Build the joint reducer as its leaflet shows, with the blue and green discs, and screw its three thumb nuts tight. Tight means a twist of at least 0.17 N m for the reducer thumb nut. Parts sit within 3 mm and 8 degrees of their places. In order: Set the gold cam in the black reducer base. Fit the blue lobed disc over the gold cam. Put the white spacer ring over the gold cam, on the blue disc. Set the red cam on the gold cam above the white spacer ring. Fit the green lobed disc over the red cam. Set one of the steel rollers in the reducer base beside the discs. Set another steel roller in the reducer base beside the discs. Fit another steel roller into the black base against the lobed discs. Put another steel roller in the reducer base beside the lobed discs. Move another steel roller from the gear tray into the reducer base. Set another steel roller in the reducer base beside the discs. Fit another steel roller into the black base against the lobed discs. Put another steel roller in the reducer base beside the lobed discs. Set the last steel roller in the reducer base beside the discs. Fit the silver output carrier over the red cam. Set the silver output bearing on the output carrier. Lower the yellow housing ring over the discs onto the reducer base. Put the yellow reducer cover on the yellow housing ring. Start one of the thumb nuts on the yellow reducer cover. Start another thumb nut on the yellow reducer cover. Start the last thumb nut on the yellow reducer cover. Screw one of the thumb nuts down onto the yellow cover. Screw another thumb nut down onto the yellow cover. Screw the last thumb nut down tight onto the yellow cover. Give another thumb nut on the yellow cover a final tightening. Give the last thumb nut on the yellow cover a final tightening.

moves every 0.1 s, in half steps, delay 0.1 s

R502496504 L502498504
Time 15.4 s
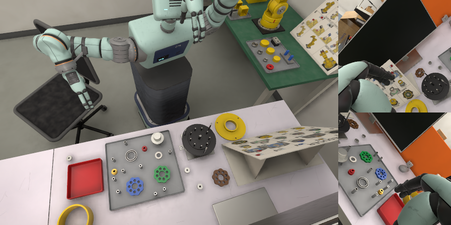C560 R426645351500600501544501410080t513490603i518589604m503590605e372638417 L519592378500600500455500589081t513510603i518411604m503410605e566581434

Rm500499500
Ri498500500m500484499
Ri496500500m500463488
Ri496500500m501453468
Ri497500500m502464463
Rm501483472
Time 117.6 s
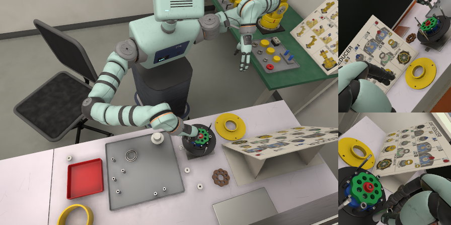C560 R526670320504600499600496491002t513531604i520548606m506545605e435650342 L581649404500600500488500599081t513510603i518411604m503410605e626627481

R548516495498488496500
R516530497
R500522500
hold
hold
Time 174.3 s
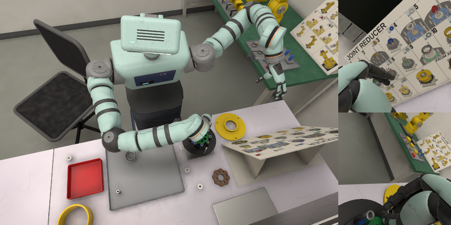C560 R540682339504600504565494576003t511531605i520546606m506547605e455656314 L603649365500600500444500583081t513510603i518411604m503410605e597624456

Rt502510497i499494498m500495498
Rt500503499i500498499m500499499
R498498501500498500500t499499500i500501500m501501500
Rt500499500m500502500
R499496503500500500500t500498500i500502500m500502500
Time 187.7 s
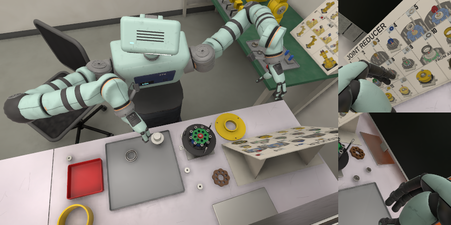C560 R477654317502600497563496422019t513524604i520555605m505556605e391623326 L603649365500600500444500583081t513510603i520411604m505411605e597625456

R400468510503510503500
R407472516503508503500
R432488514503506503500
R461504510
R483506505
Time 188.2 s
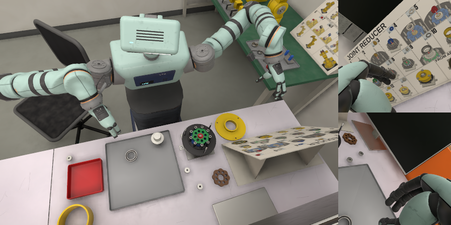C560 R455649319501600500557499418019t513524604i520555605m505556605e370624347 L603649365500600500444500583081t513510603i520411604m505411605e597625456

hold
hold
hold
hold
L497498497500502500500
R498498501 L491500484500506500500
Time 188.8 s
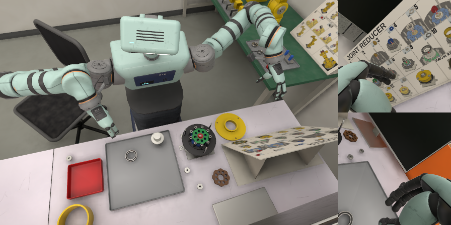C560 R453649320500600500557500418019t513524604i520555605m505556605e368624349 L603649365500600500444500583081t513510603i520411604m505411605e597625456

L482504468500512500500e528502464
L472510453500516500500e540504446
L456514438500522500500e546504428
L440514425501528502500e549504410
L425518416501534502500e547506391
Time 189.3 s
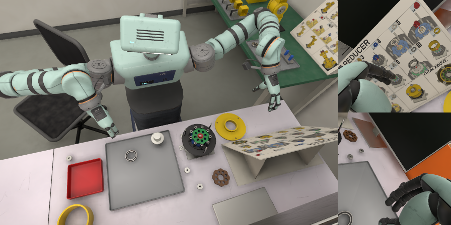C560 R453650319500600500557500418019t513524604i520555605m505556605e368624349 L595652352500600501458499591081t513510603i520411604m505411605e605625445

L407520413498538501500e541508376
L386520416498540501500
L370522423498542501500
L354524432498546501500
L340524446496546502500e478508346
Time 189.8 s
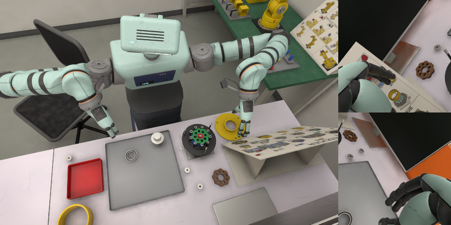C560 R453650319500600500557500418019t513524604i520555605m505556605e368624349 L565659329500600502494498600081t513510603i520411604m505411605e614627410

L333524464497546503500
L332522482498546501500
L337522500498544501500
L348522516497542503500
L362522528497538503500
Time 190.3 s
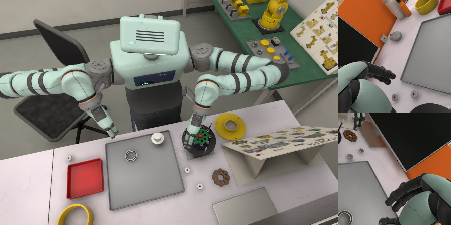C560 R453650319500600500557500418019t513524604i520555605m505556605e368624349 L520666322501600501535498594081t513510603i520411604m505411605e601628369

L380518536499534503500
L403516537499528503500
L425512534499522503500
L446508527498516501500
L471504519501510502500
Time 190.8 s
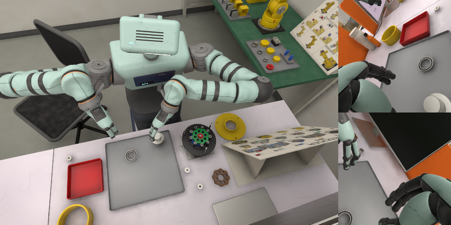C560 R453650319500600500557500418019t513524604i520555605m505556605e368624349 L493671331501600500559500581081t513510603i520411604m505411605e582630350

L491500508501504502500
hold
hold
hold
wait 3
L504496505
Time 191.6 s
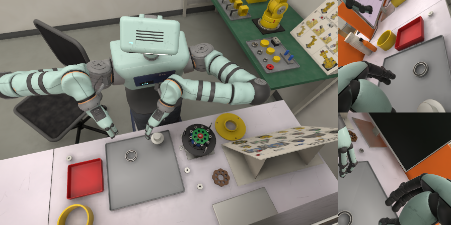C560 R453650319500600500557500418019t513524604i520555605m505556605e368624349 L490672332500600500561500579081t513510603i520411604m505411605e579630348

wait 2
L501498502
hold
R495490504500504500500 L501496502t500496501i500508501m500505500
R484476504500508500500 L501494502t500490501i500513501m500511500
R465472504500514500500 L502508504t500489501i500514501m500512500
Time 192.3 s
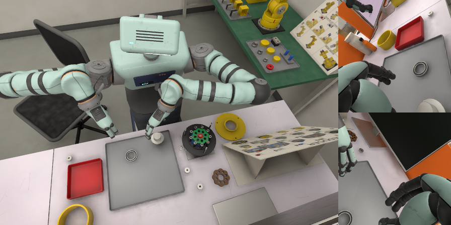C560 R452649319500600500556500417019t513524604i520555605m505556605e368624350 L491672332500600500561500579081t513510604i520413605m505411605e579630348

R438484507500524500500 L502538504t500487500i500511500m500512500
R421496508500532500500 L501556502498498501500t500490500i500504500m500510500
R414500508501534502500 L501548502t500496500i500504500m500505500
R414500508501534502500 L501530502t500496500i500501500
R417498509501534502500 L501512502t500486499i500507499m500505499
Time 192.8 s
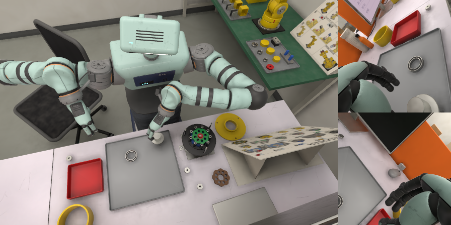C560 R435646320501600500536500407019t513524604i520555605m505556605e360626367 L491682332500600500560500580053t513494605i520428606m505428605e580637347

R430504508501528502500 Lt500498500i500500499m500501500
R452512505499520503500e494514542 Li500499500m500501500
R476514504499512503500
R492506501 Li500499500
hold
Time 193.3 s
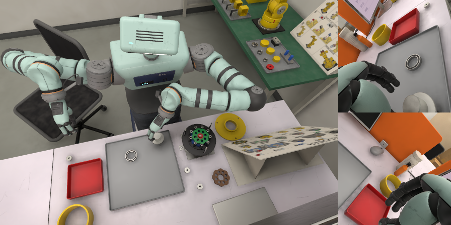C560 R419649322500600500514500401019t513524604i520555605m505556605e357630384 L490684332500600500561500580048t513491605i520429605m505430605e580639346

hold
hold
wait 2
R503496503
hold
hold
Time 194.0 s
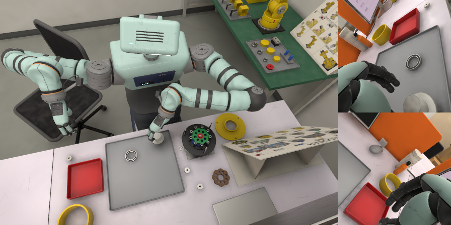C560 R419649322500600500513500401019t513524604i520555605m505556605e357629384 L490683332500600500561500580049t513491605i520430605m505430605e579638346

R502498504
hold
L502506504
L503528503
L503540501e503546497
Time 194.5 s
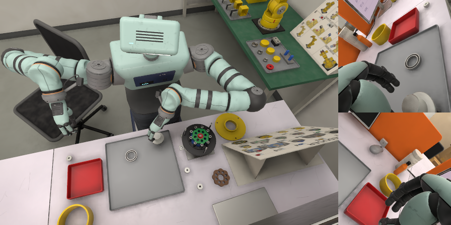C560 R419649322500600500514500401019t513524604i520555605m505556605e357629385 L491685332500600499561501580049t513491605i520430605m505430605e580639346

L503538501
L501528502500500500500
L502512504
hold
hold
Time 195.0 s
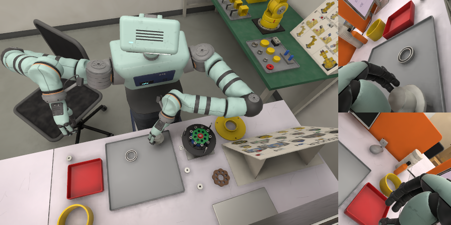C560 R419649322500600500514500401019t513524604i520555605m505556605e357629385 L491693332500600500561500580049t513492605i520430605m505430605e580647346

L501498502t500498500i500503500m500502500
Lt500495500i500506500m500505500
hold
Lt500495500i500505500m500505500
Lt500496500i500505500m500505500
Lt500496500m500505500
Lt500496500i500504500m500505500
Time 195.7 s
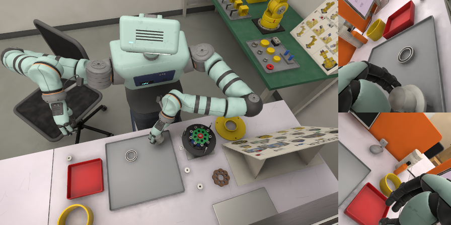C560 R419649322500600500514500401019t513524604i520555605m505556605e357629385 L491693332500600500561500580037t513486605i520437605m505436605e580647346

Lt500496500i500504500m500505500
Lt500495500i500504500m501500500
Lt500495499i500501500m500502499
L502496504t501488497i499504499m500505498
L501490502t501481495i499508498m499510497
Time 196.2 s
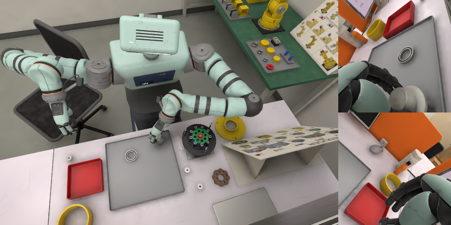C560 R419649322500600500514500401019t513524604i520555605m505556605e357629385 L491693332500600500561500580030t513483605i520440605m506440605e580647346

L501468502t501480495i499509498
L503442503t501480495i499511498m500511497
L508418503500502500500
L516402502m500511496
L530400500500504500500
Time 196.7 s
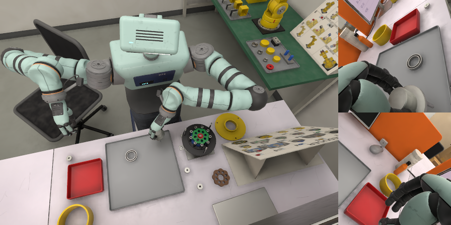C560 R419649322500600500513500401019t513524604i520555605m505556605e357629385 L492679332500600500561500579028t513481604i520441605m506441605e581638347

L543406499500508500500
L562416498500510500500
L579428497500514500500
L592448496500516500500
L602464494500516500500e568530569
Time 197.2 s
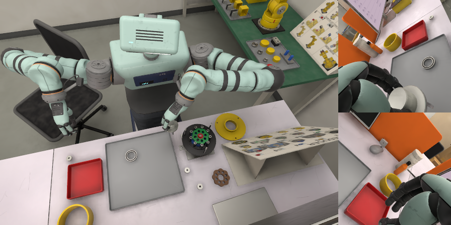C560 R419649322500600500514500401019t513524604i520555605m505556605e357629385 L508657331499600499569501573028t513481605i520441605m505441605e594628361

L608478493502518499500e561532572
L606490494501518497500
L590518497499514498500
L570548496499510498500
L542556497501506497500
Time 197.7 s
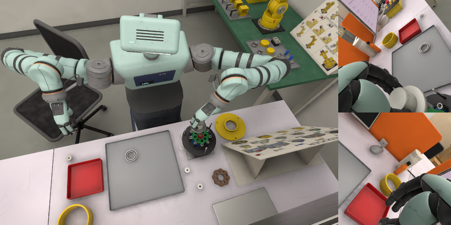C560 R419649322500600500514500401019t513524604i520555605m505556605e357629385 L534657329499600499579501562028t513481605i520441605m505441605e610635381

L515548500
L503528503
L502506504500500500500
L499496503
Lt503480494
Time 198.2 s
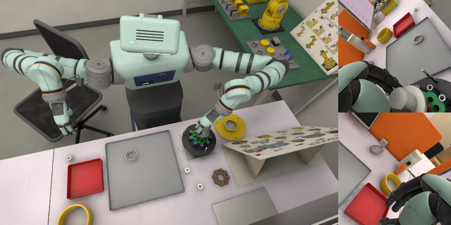C560 R419649322500600500514500401019t513524604i520555605m505556605e357629385 L538666329500600500580500560028t513481605i520441605m505441605e613640386

L501498502
L501506502501506502500
L500512500502510504500
L500514500502506504500
L501512502
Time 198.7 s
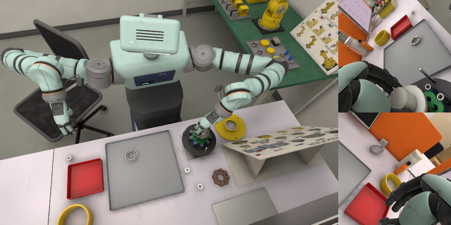C560 R419649322500600500514500401019t513524604i520555605m505556605e357629385 L538668328498600501582501557028t514481604i520441606m505441605e613641385

L499508503
L499506503
hold
hold
hold
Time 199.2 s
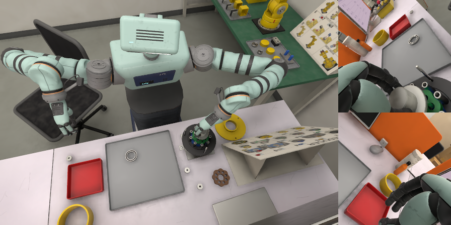C560 R419649322500600500513500401019t513524604i520555605m505556605e357629385 L537671329498600501582501557028t514481604i520441606m505441605e613643386

L501500502500498500500
L499506503500496500500t500480494i499510497m499510497
L499508503
L499506503500498500500
L499506503500498500500
L501508502
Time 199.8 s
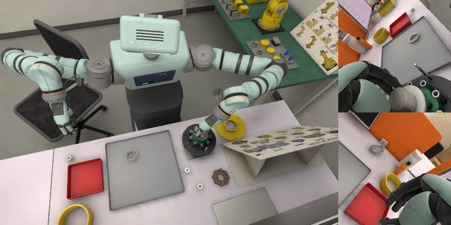C560 R419649322500600500514500401019t513524604i520555605m505556605e357629385 L537673329498600501581501558028t513481604i520441605m505441605e613644386

L501510502
L501510502
hold
hold
hold
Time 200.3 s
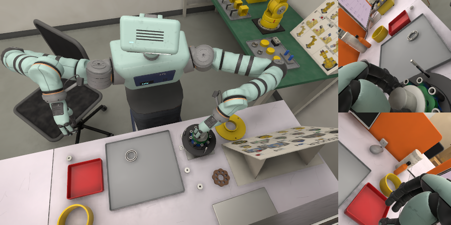C560 R419649322500600500514500401019t513524604i520555605m505556605e357629385 L537676328498600501581501559028t513481604i520441605m505441605e614645386

R491482499500502500500 L499498503t501490498i499505499m500505499
R477470497500508500500 L499498503500498500500t501500500i500501500m500501500
R451480492500516500500 Lt500501500i500499500m500499500
R428494485500524500500e497512534 Lt500501500i500498500m500498500
R417500483500528500500e499514533 Lt500501500i500497500m500497500
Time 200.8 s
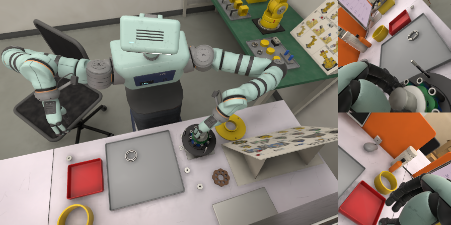C560 R413646320500600500507500400019t513524604i520555605m505556605e357629387 L537676328498600501580501559031t513483605i520440605m505440606e614645386

R414500482500528500500e500510530 Lt500502500i500497500m500497500
R416500481499528503500e500504526 L500494500t500508500i500492500m500492500
R424502484499526503500e501502517 L501490502500502500500t500513500i500487500m500487500
R446510490499518503500e500504511 L499472503t500515500i500485500m500485500
R470514495498510501500 L494450501498498501500
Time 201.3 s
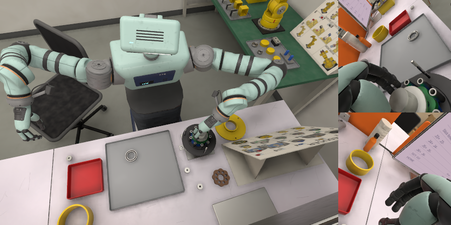C560 R391647315500600501482501402019t513524604i520555605m505556605e357632396 L537676329498600501581501559046t513490605i520431605m505432606e614645386

R488510498 L470444495500494500500
L442450492500490500500t500502500
L423480487499488498500m501499500
L413514485499486498500
L409530484500484500500
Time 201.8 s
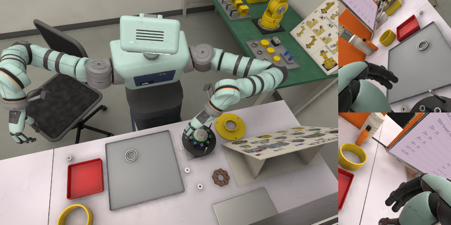C560 R387649314500600500477500403019t513524604i520555605m505556605e357633398 L526665326498600501577501564067t513501605i520421605m505421606e607640374

L409532484498484501500
L409532484498484501500
L409534486498484501500
L408536487498484501500
R502496504 L409536486498484501500
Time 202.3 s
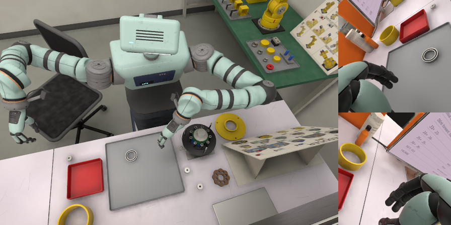C560 R387649314500600500477500403019t513524604i520555605m505556605e357633398 L501674321499600501566500575067t513501605i520421605m506421606e589640353

L409534486498484501500
L409534484497484499500
L411534484497486499500
L411536485498486501500
L423540487498486501500
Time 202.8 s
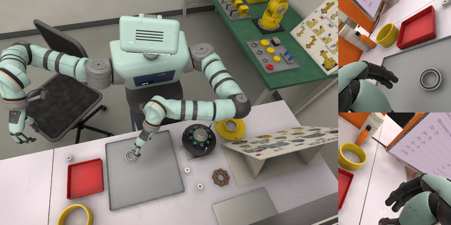C560 R387649314500600500477500403019t513524604i520555605m505556605e357633398 L475684316501600501554499584067t513501605i520421605m506421606e563641339

L438546492498488501500
L464546496
L487540499499498503500
L498524501
hold
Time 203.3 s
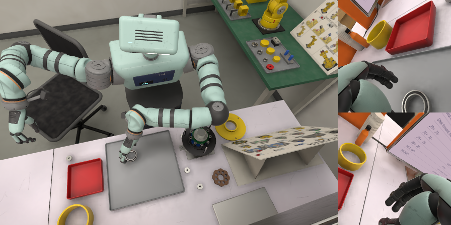C560 R387649314500600500477500403019t513524604i520555605m505556605e357633398 L461696314501600501547499588067t513501605i520421605m506421606e547647336

hold
hold
L502514504
L502532506
L503534503498500501500
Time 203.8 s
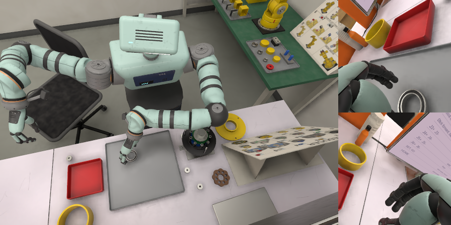C560 R387649314500600500477500403019t513524604i520555605m505556605e357633398 L461699314500600500547499588067t513501605i520421605m506421606e547649336

L503526501
L501514502
L502502504
hold
hold
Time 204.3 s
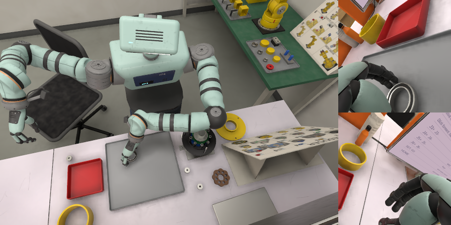C560 R387649314500600500477500403019t513524604i520555605m505556605e357633398 L461706314500600500547500588068t513501605i520421605m506420606e547654336

Lt500498500i500503500m500502500
L501498502500498500500t500496500i500505500m500504500
Lt500496500
L501498502500500500500t500496500i500505500m500505500
Lt500496500i500505500m500505500
Lt500496500i500505500m500505500
Lt500496500i500505500m500505500
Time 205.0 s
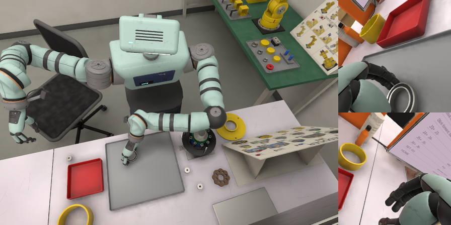C560 R387649314500600500477500403019t513524604i520555605m505556605e357633398 L461706314500600499546500589056t513495605i520428605m506425605e547654336

Lt500496500i500505500m500505500
Lt500496500i500502500m500505500
Lt500501500i499500500m500505500
L502496504m500505500
L503492503t500497500i499502500m500501500
L512476503t500488499i500505499m500503499
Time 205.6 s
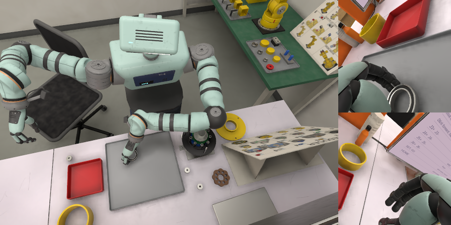C560 R387649314500600500477500403019t513524604i520555605m505556605e357633398 L461706314500600500546500589051t513494605i520431605m506431605e547654336

L525458507500502500500t501481498i500508499m500505498
L551448513i500508499m500507498
L574444516500502500500t501482498i499510499m499509499
L584444519
L587446520502504499500
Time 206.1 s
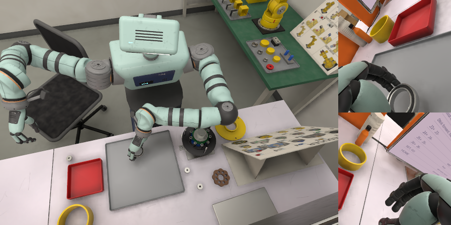C560 R387649314500600500477500403019t513524604i520555605m505556605e357633398 L471695316500600499548501588047t513491604i520432605m506431605e558647337

L587444520
L588444519501502497500
L588444519501504497500
L587444520
L586444518500502500500
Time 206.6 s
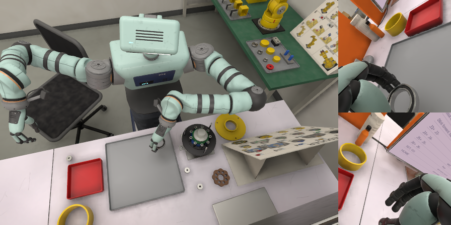C560 R387649314500600500477500403019t513524604i520555605m505556605e357633398 L495681321500600499550501586047t513492604i520432605m505431605e582637348

L588444517500502500500e573486569
L588444519502502499500
L588446519501504497500
L588446519
L587454520502502499500
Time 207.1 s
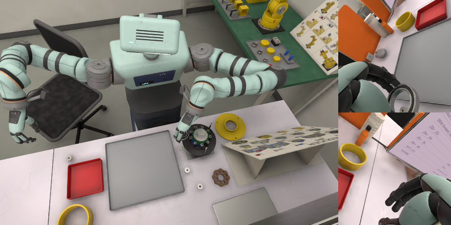C560 R387649314500600500477500403019t513524604i520555605m505556605e357633398 L519667325500600499552501585047t513492604i520432605m505431605e602632368

L577488517502502499500
L565524514500502500500
L541540509
L515538505
L503522503
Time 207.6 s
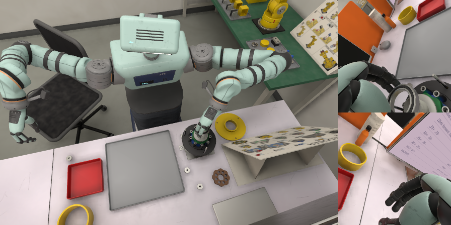C560 R387649314500600500477500403019t513524604i520555605m505556605e357633398 L537667329500600499554501584047t513492604i520432605m505431605e612633388

L501506502
hold
hold
L498504501501500502500
L497510497
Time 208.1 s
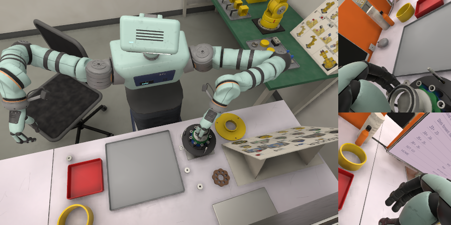C560 R387649314500600500477500403019t513524604i520555605m505556605e357633398 L537670329500600499554501584047t513492604i520432605m505431605e613635388

L499512498501500502500
L500510500
hold
hold
hold
L499508503
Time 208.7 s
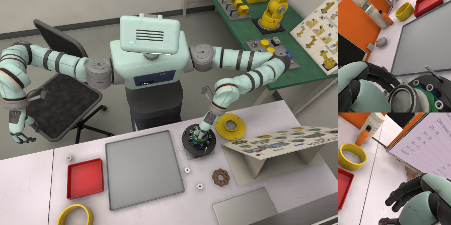C560 R387649314500600500477500403019t513524604i520555605m505556605e357633398 L537673329499600500554501584047t513492604i520432605m505431605e613636388

L499518503m501508498
L501520502
L501518502
hold
L499500503
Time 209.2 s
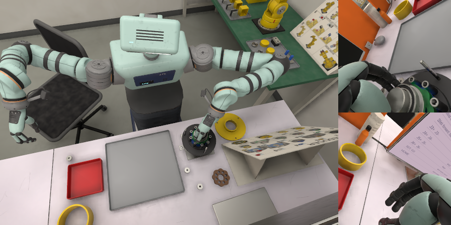C560 R387649314500600500477500403019t513524604i520555605m505556605e357633398 L537678328499600500554501584047t513492604i520433605m506431605e613638387

hold
hold
hold
L503498501
hold
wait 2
